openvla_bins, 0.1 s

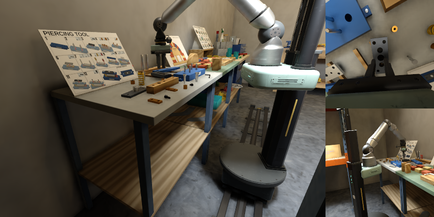R -9 -256 971, 3 93 38, -80 25 -55, 24. Base. Camera 1020, -3 -93 -38

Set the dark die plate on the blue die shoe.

128 128 128 128 128 128 55 128 128 128
